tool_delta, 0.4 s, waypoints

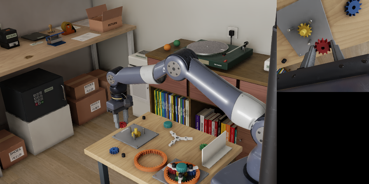R -126 797 1380, 0 100 -1, -73 -1 -69, 39. Base. Camera 1670, -3 43 90, 100 7 0

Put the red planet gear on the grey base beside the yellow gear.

R505458513500500492490 B500500500
